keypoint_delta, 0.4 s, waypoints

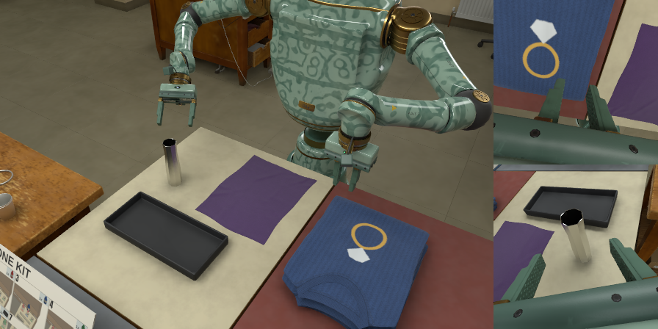R -223 721 1077, -7 54 -84, -100 0 8, 87. L 237 676 745, 0 100 0, -83 0 56, 30. Base. Camera 898, 0 64 77, 100 0 0

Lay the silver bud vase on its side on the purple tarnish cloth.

R500548500 L500548500 B500500500
